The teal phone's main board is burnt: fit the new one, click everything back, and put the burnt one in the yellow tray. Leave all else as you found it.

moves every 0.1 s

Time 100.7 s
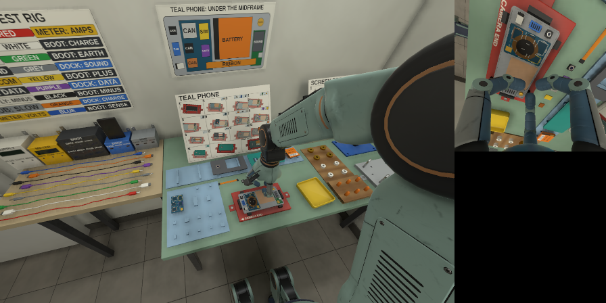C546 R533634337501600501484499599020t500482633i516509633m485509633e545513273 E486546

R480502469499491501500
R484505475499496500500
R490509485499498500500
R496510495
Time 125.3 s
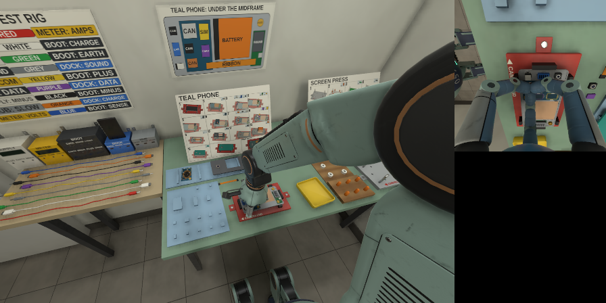C546 R521641322500600501527499596000t500493632i507504632m493504632e543512271 E486546

hold
hold
R501506500i492495496
R501500500
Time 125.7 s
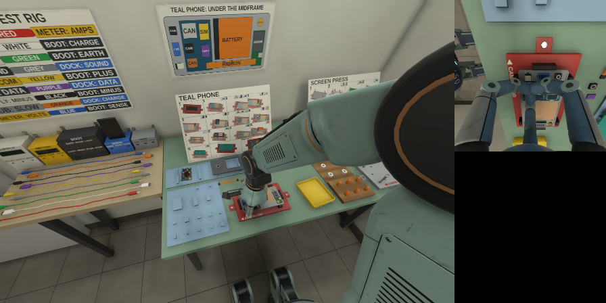C546 R521641321500600500527500596000t500494632i506504632m494504631e543512270 E486546

R501499500
Rm508495495
hold
hold
R500495501t500505496i494496495m506496495
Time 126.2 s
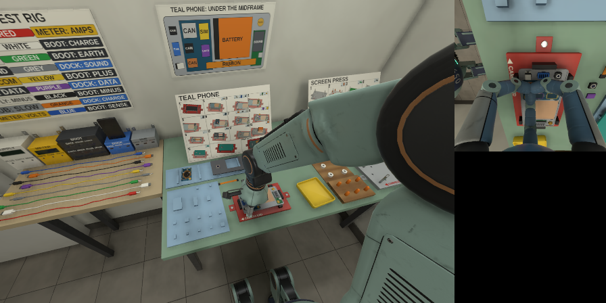C546 R522641321500600500527500596000t500494633i506504632m494504632e543512270 E486546

R501489502500499500500t500497499i501500498m499500498
R504485508500495500500t500489500i508504500m491505500
R507484514500491500500t500487500i511506500m489506501
R509490519500487501500
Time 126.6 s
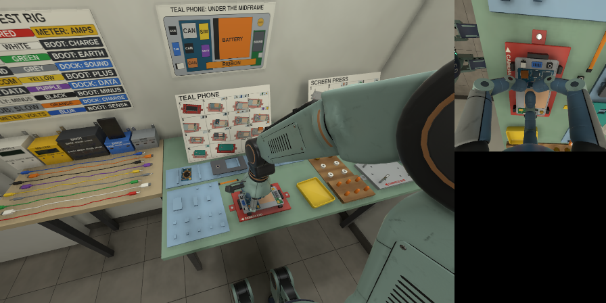C546 R524634326500600500517500599016t500483632i513508632m487508632e545511267 E486546

R510497519500484500500
R510500519500482500500
R509500518500483500500
R509500518500483500500
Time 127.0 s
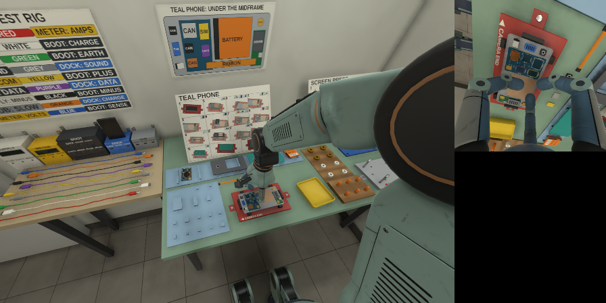C546 R528634334500600500491500600024t500480632i517510632m483510633e544512272 E486546

R510500518500483500500
R510500518501483500500
R510500518501483500500
R509501518500483500500
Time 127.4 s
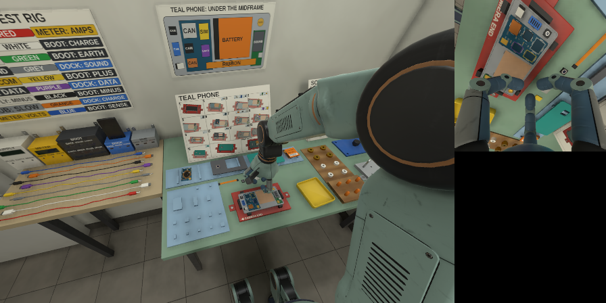C546 R532634342500600500465500594024t500480633i517510632m483510633e544514277 E486546

R509501518500483500500
R509500518500483500500
R510500519501483500500
R510501520501483499500
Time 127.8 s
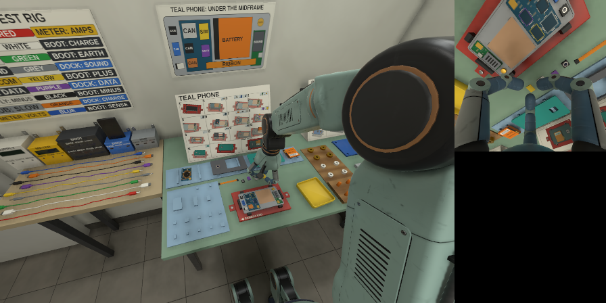C546 R536634350500600500442500581024t500480633i517510632m483510633e545517282 E486546

R511503520500484499500
R511511520500488500500
R509518518500493500500
R506518510500497500500
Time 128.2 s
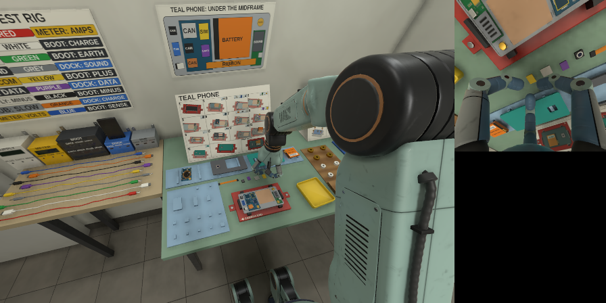C546 R540638358500600499430500572024t500480633i517510632m483510633e545522290 E486546

R502514503501499500500
R500507500
hold
hold
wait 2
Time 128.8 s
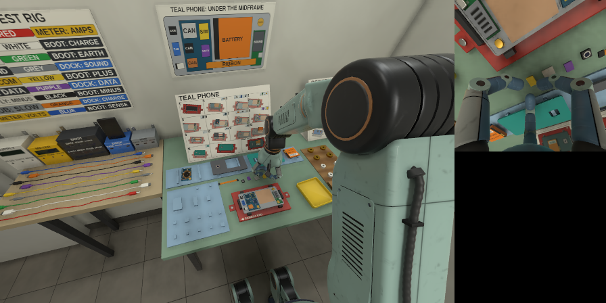C546 R541642359500600500429500571024t500480633i517510632m483510633e545523293 E486546

R500506500500502500500
R500511500500504500500
R500510500
R500507500500501500500
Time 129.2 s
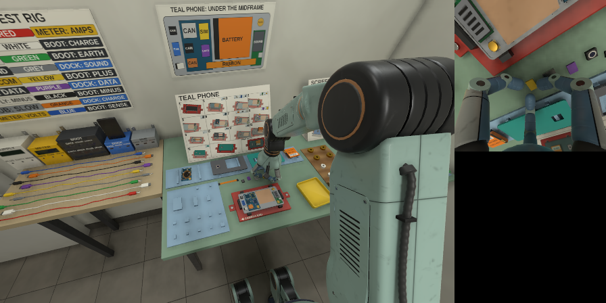C546 R541645359500600500432500573024t500480633i517510632m483510633e545525294 E486546

hold
R500501500
hold
hold
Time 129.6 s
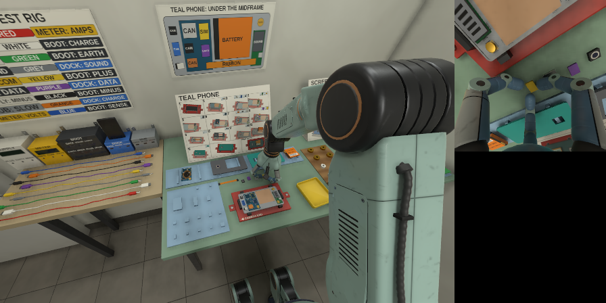C546 R541646359500600500432500574024t500480633i517510632m483510633e545525295 E486546

hold
R500501500t500506500i496498500m505497499
hold
R500501500m505497500
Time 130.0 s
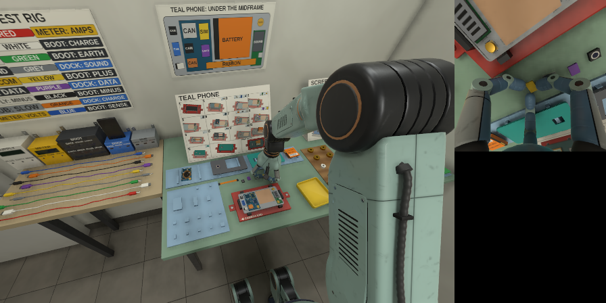C546 R541646359500600500432500574017t500484633i515509632m486508632e545525295 E486546

Rt500504500i496498500m504498500
Rt500500499i498499499m502499499
Rt500502498i495497497m504498497
Rt500502497m505498496
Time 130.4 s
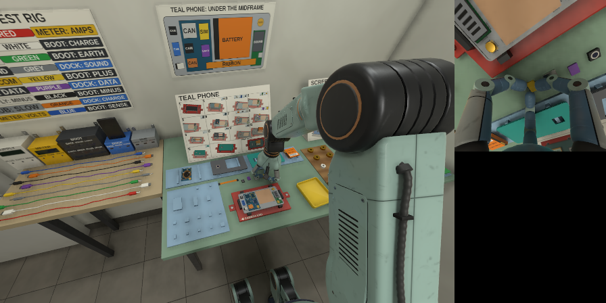C546 R541646359500600500432500574015t500485633i514508632m487507633e545525295 E486546

hold
R500500500t500504497i495497497
R500496500t500505497i494496497m506497496
R499489499
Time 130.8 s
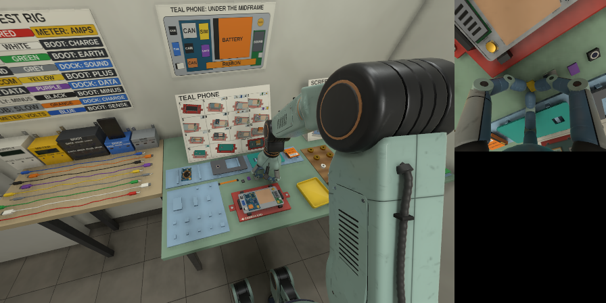C546 R541646359500600500432500574015t500484632i514508632m488508632e545525295 E486546

R497479496t500506496i493495495m507496495
R494474490500499500500
R487478478t500507496i492495494m508495494
R481486467499498500500
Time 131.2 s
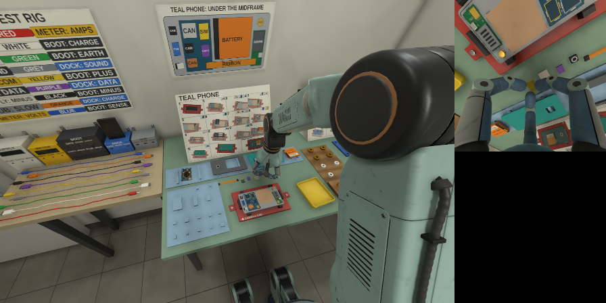C546 R539637355500600500432500573015t500484632i514508632m488508632e545519286 E486546

R477494461
R476499461500498500500
R480503467
R485506475499499501500
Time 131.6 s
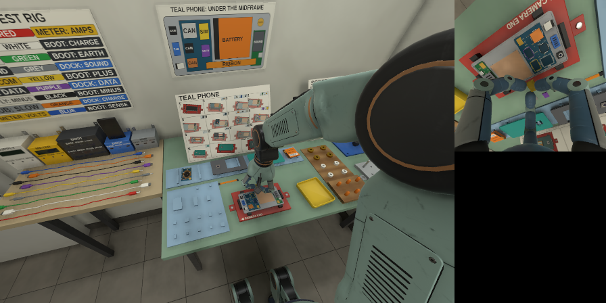C546 R528635337500600501430500571015t500485633i514508632m488508632e544514276 E486546

R491510486
R497513494
R499511499
R500506500
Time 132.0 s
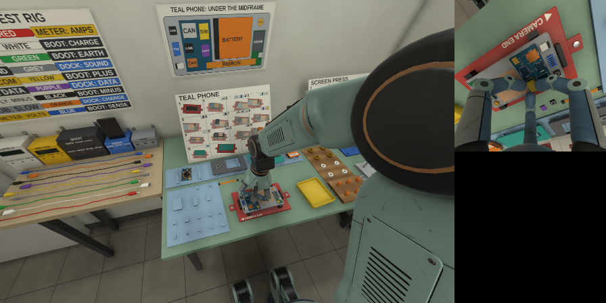C546 R526640333500600500429500571015t500485633i514508632m488508632e543514276 E486546

R500503500
R500501500
hold
Ri492494494m507494495
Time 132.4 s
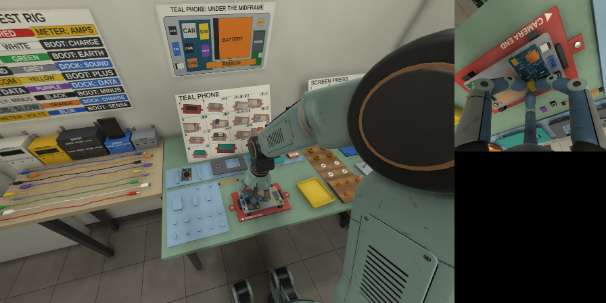C546 R526641333500600500429500571015t500484633i514508632m488507632e543515277 E486546

Rt500505497i494495496m505495496
Rt500502499i498498499m502498499
Rt500499500i501501500m499501500
Rt500497500i503502500m497502500
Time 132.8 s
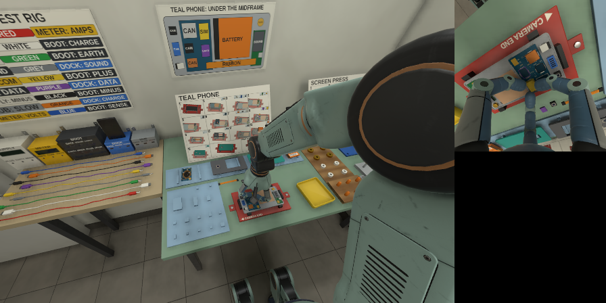C546 R526641333499600500429500571015t500484633i514508632m487507632e543515277 E486546

hold
Rt500497500i502501500m497502500
hold
R500497500
R500495500
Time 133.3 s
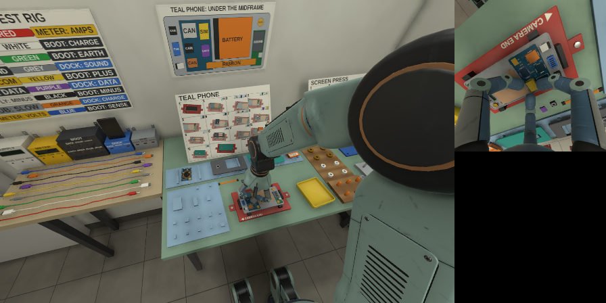C546 R526640333500600499429500571022t500481633i517510632m484509632e543514276 E486546

hold
R500499500
hold
hold
R498499499t500506500i496498500m504498500
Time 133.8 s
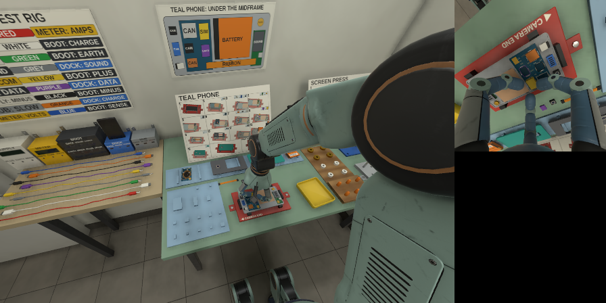C546 R526639333499600500429500571022t500481633i517510632m484510632e543514276 E486546

R496499497500501500500
Ri496497500m504497500
Rt500505500i496497500m504497500
Rt500504500i496497500m504497500
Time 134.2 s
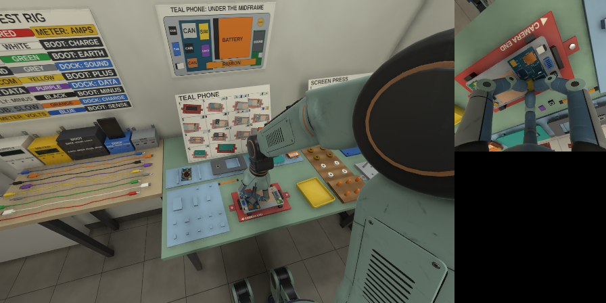C546 R525639332500600500430500571010t500488633i512507633m489506632e543514275 E486546

R500501500t500505500i496498500m504498500
R500502500t500505500i495498500m504498500
R500503500t500505500i495498500m504498500
R500506500t500505500i496497500m504498500
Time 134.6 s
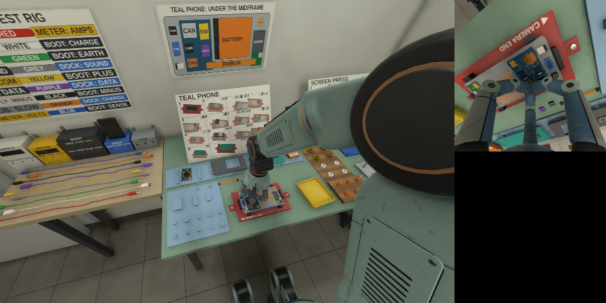C546 R525640332499600499430500571000t500493633i507505633m493505633e543514276 E486546

R500509500t500501499i499499499m501499499
R500511500t500503498i496497497m504498497
R500514500t500505496i493496495m506496495
R500514500t500507497i492495495m508495495
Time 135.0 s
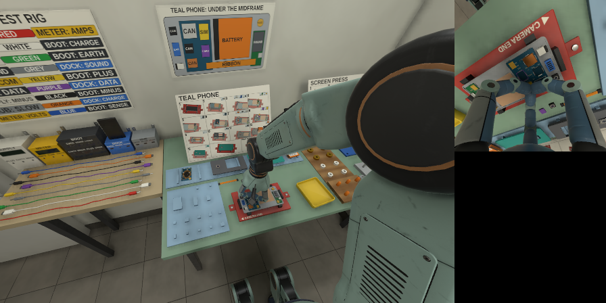C546 R525641333499600500430499571000t500494630i507505630m494504630e542515277 E486546

R500512500t500506498
R500505501m506496498
R500499501
R500499501
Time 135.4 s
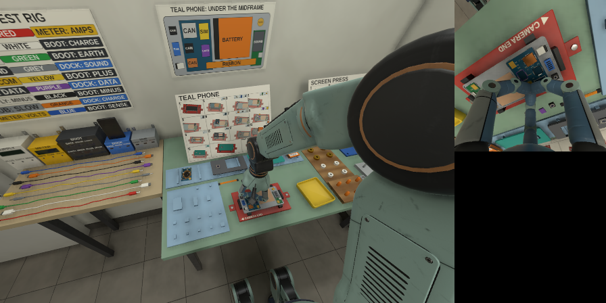C546 R525641332499600500430500571000t500494632i506504632m494504631e542514277 E486546

R500500500m507496496
hold
R500500500
R500499500m506496496
R500493501t500500499i497498497m502498498
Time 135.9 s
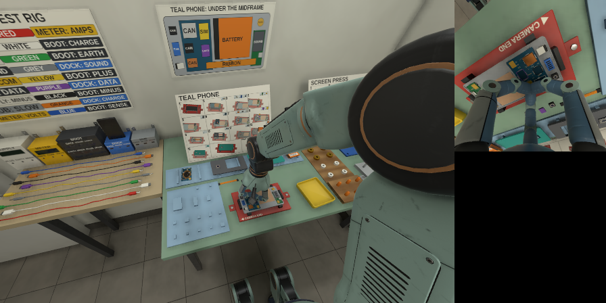C546 R525641332499600499430500571000t500494632i506504632m494504632e542514276 E486546

R501487503t500492500i505502499m494503500
R504485512t500486501i511506500m489506501
R508486524t500487501m489506501
R513492538
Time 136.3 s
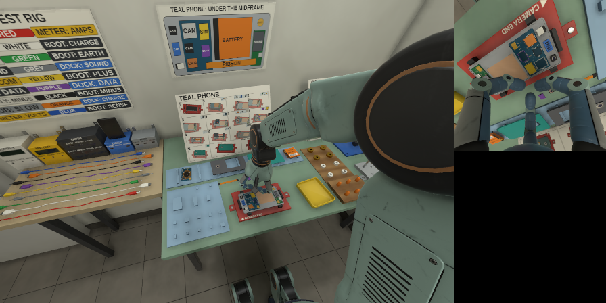C546 R526635338499600500430500571017t500483633i514508632m486508632e543514276 E486546

R516500546
R514510541
R510517531
R505518516
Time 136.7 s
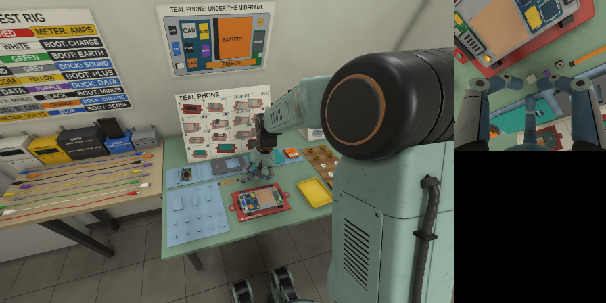C546 R532638355499600499430500571025t500479633i517510632m482510632e543521289 E486546

R502516505
R500509500
hold
hold
hold
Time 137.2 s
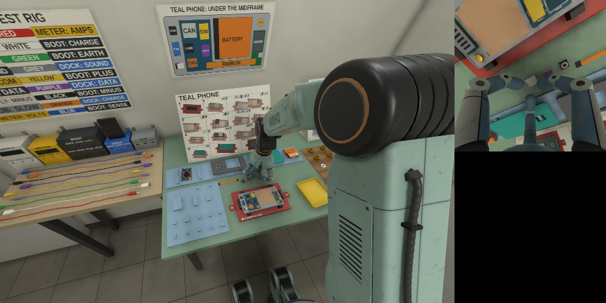C546 R533642356500600499430500571025t500479633i517510632m482510632e543523292 E486546

hold
R499506500
R499510499501500499500
R499510500
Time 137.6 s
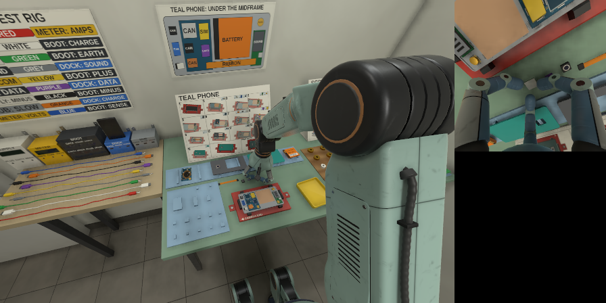C546 R532645356500600500430500571025t500479633i517510632m482510632e542524293 E486546

R500507500
R500504500
hold
hold
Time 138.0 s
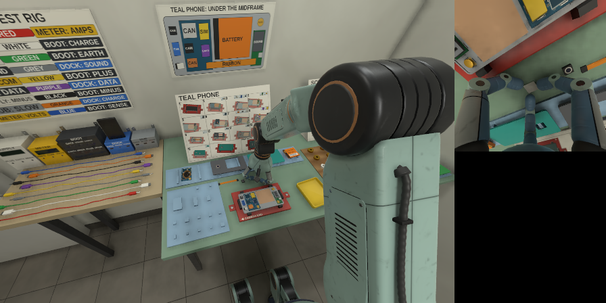C546 R532646356500600500430500571025t500479633i517510632m482510632e542524294 E486546

R500501500t500506500i496498500m504498500
hold
R500501500m504498500
Ri496498500m502499500
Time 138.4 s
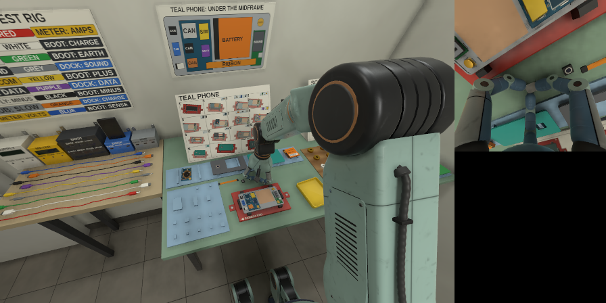C546 R532646356500600500430500571018t500484633i514509632m485509633e542524294 E486546

Rt500501498i498499499m503498498
Rt500503497i496497497m505496496
hold
hold
R500494500t500504497m506497496
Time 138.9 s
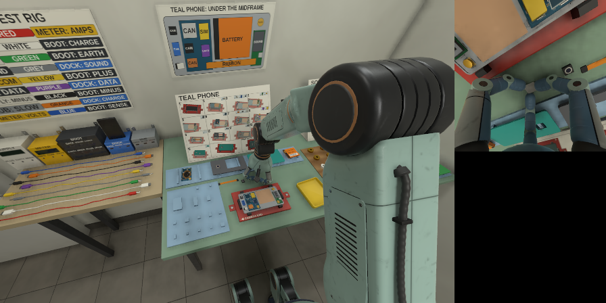C546 R532647356500600500430500571018t500483633i514508632m485509633e542525294 E486546

R500486499t500505497i495497497m507496496
R496477492
R491473482
R484479469
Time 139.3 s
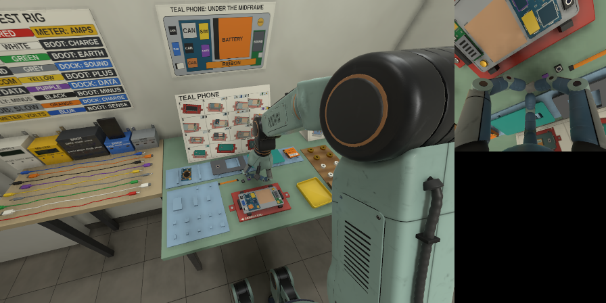C546 R530638352500600501430500571018t500483633i514508632m485509633e543520286 E486546

R478491458499500500500
R477498457
R481502463t500506497i493497496m508495495
R488509476t500507496i492496495m509494494
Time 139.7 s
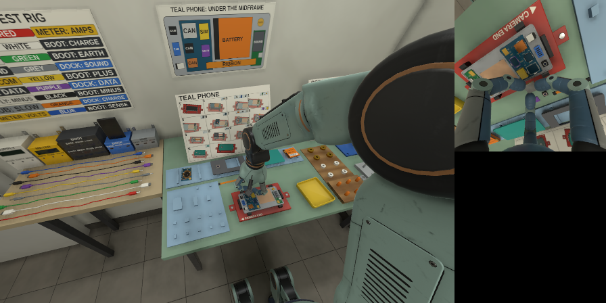C546 R522635337501600501430500571018t500483633i514508632m485509633e542514275 E486546

R494514488t500506497i493497496m508495495
R498513496t500505497i494497497m507495495
R500508500i495497497
R500504500
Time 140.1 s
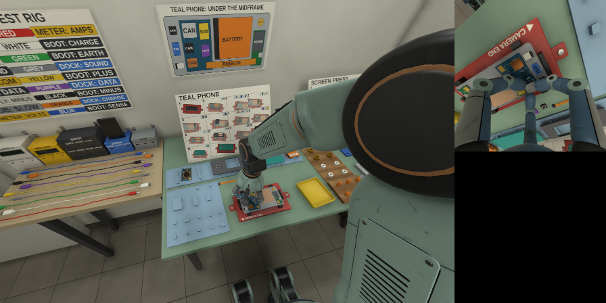C546 R520641332500600500430500571018t500483633i514508632m485509633e541515277 E486546

R500502500m506495496
hold
hold
Rt500502499i497499499m503498498
Rt500500499i500499500m501500500
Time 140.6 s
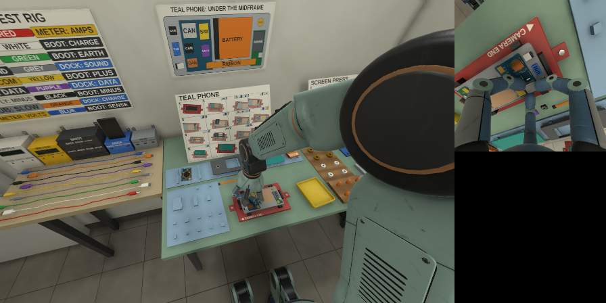C546 R520641332500600500430500571018t500483633i514508632m485509633e541515277 E486546

Rt500498500i502501500m498501500
Rt500497500
Ri502502500
hold
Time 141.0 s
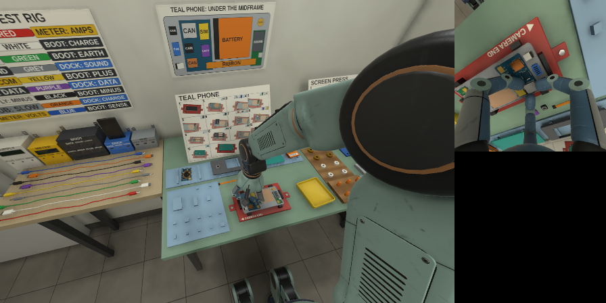C546 R520641332500600500430500571022t500481633i515509632m483510633e541515277 E486546

R500498500i502501500
R500496500i502501501
R500496500
hold
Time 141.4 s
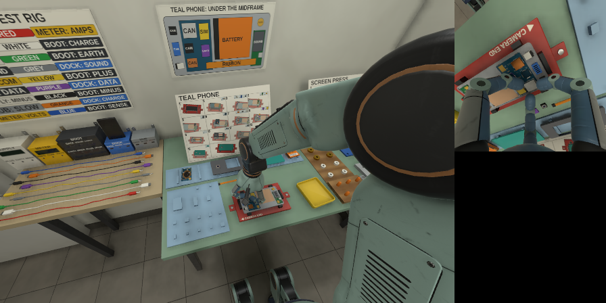C546 R520640332500600500430500571024t500480633i517510632m483510633e541514276 E486546

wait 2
R499499500t500506500i496498500m505497500
R499498500
R499499500i496498500
Rt500504500i496497500m505497500
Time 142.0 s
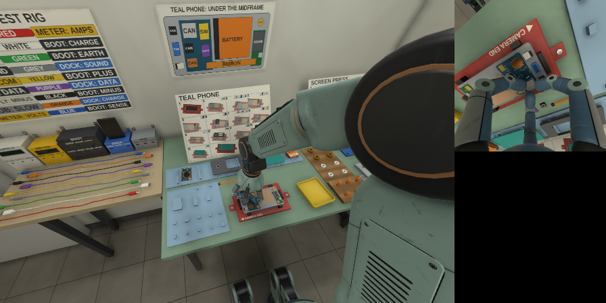C546 R519639332500600500430500571014t500486633i514508633m487507633e541514276 E486546

Rt500504500i496497500m505497500
R500501500t500504500i496497500
R500502500t500505500i495498500m505497500
R500504500t500505500i495498500m505497500
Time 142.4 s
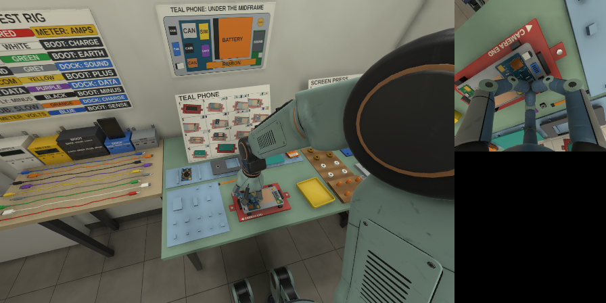C546 R519640332500600500430500571004t500490633i510505633m492505633e541514276 E486546

R500506500t500505500i495498500m505497500
R500508500t500504500i495497500
R500512500t500503498i497498498m504498497
R500515500t500505496i495497495m506496495
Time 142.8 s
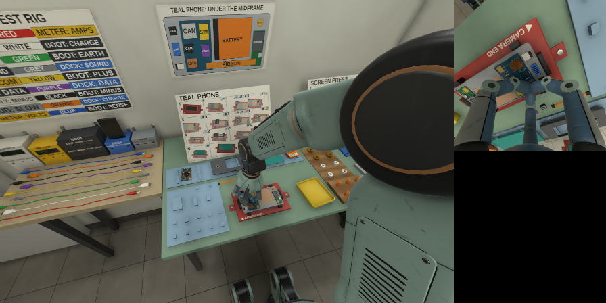C546 R519641332500600500430500571000t500492633i507504633m494504633e541515277 E486546

R500516500t500507496i492495494m509495494
R500513500
R500507500
R500501500
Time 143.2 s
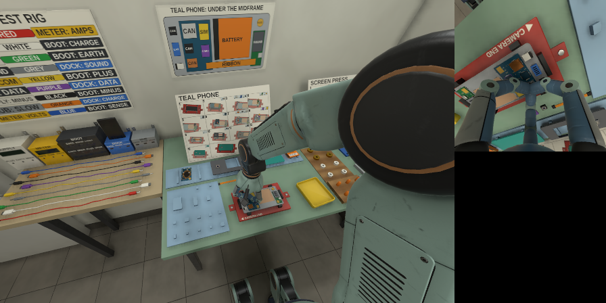C546 R519641332500600500430500571000t500493631i506503631m494505632e541515277 E486546

R500500500
hold
hold
R499494500500501500500t500506496m508494494
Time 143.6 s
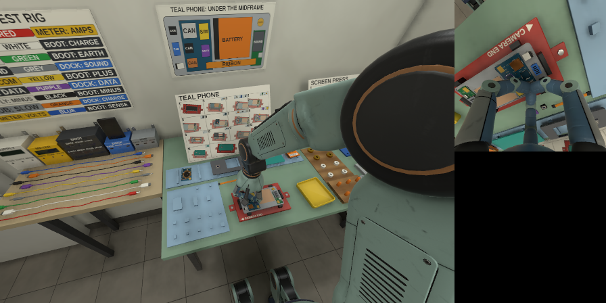C546 R520640332500600500430500571000t500493633i506504632m494505633e541515277 E486546

R500488503500502500500t500502497i497498497m504496496
R502485511500507500500t500495499i503502499m497501498
R503485520500513500500t500491500i508505500m492504500
R504491526500516500500t500491501m492504501
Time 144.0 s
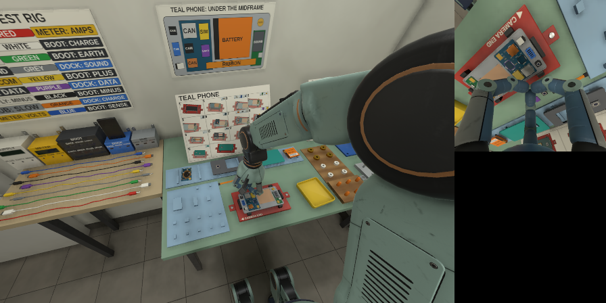C546 R520635336500600500438500579004t500489632i509505631m492505632e542514276 E486546

R505498529500518500500t500494501m493503501
R505501530500519500500
R504503529500519500500
R504509527500517500500
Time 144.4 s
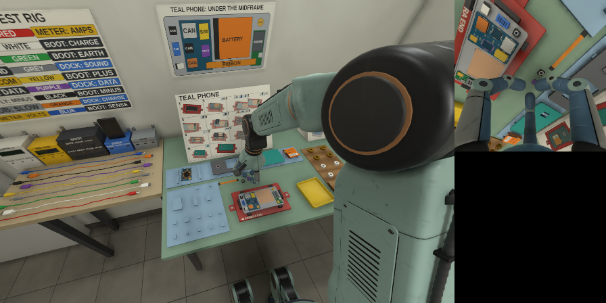C546 R522635351500600499466501594017t500483633i514508632m485508633e541518284 E486546

R504516524501513500500
R503519514501507499500
R501516505
R499509500
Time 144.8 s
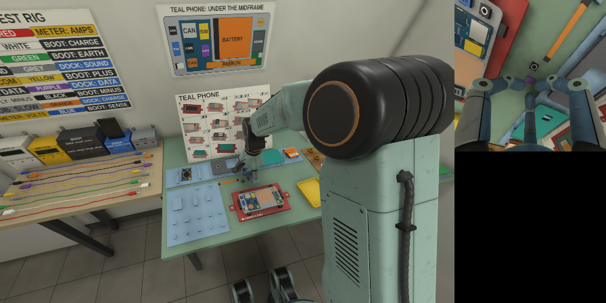C546 R523641356501600500475501597018t500483633i514508632m485508633e539523292 E486546

hold
R500501500
hold
hold
hold
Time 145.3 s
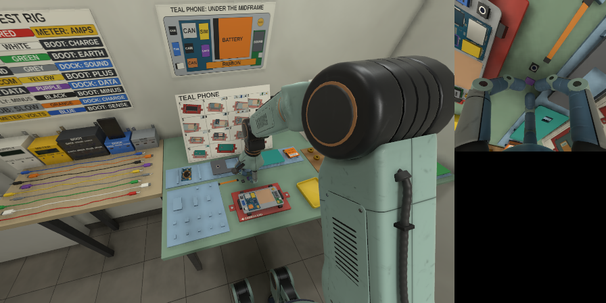C546 R523642356501600500474500597018t500483633i514508632m485508633e539524292 E486546

R500505499500499501500
R500509499500497501500
R500509500
R499506500
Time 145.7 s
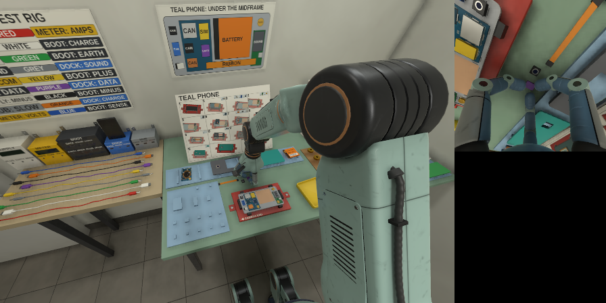C546 R523646356500600500472500596018t500483633i514508632m485508633e539525293 E486546

R499504500
hold
R500500500
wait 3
Rt500506500i496497500m505498500
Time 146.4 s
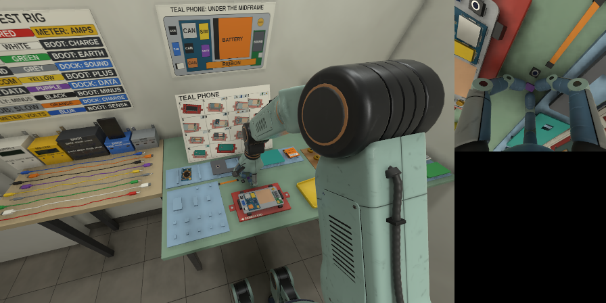C546 R523646356500600500472500596018t500483633i514508632m485508633e539525294 E486546

R500501500
hold
Rt500501499i498499499m502499499
Rt500503497i495497496m505496496
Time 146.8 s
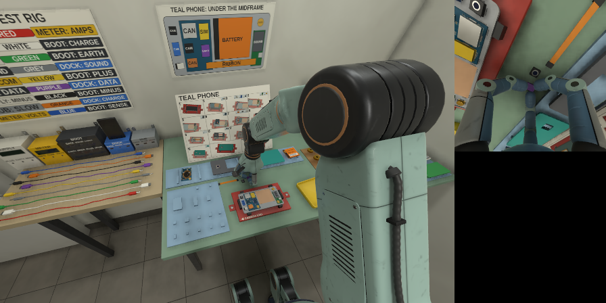C546 R523646356500600500472500596013t500487633i513507634m487508634e539525294 E486546

Rt500506495i491495493m509494493
Rt500507495i490494492m510494492
hold
R500500500t500506496
R500495500
R500489499
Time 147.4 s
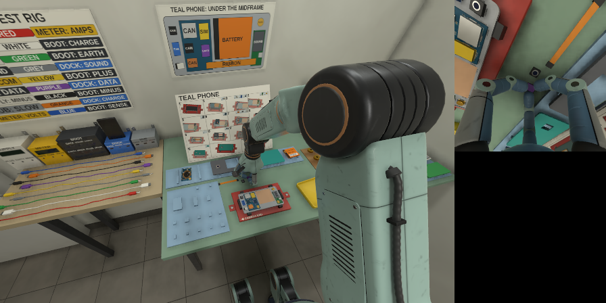C546 R523645356500600500472500596011t500489631i513506633m487505633e539525293 E486546

R501480495t500504498m511498493
R501474488500501500500t500501500i489498493m512499493
R503478474t500500501
R504486462500502500500i488499493
